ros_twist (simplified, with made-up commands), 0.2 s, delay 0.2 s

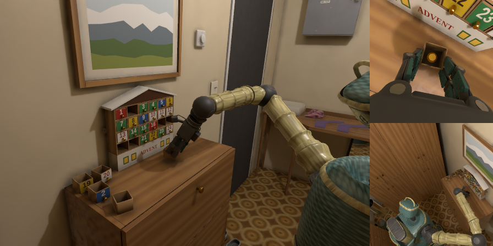R 679 -180 59, 50 -5 -87, -9 -100 0, 51. Camera 368 634 468, 30 -90 -32, -94 -33 3

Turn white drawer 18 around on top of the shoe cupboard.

twist: {linear: {x: 0.000, y: 0.014, z: 0.000}, angular: {x: 0.01, y: -0.02, z: -0.68}}
gripper: {position: 0.039}
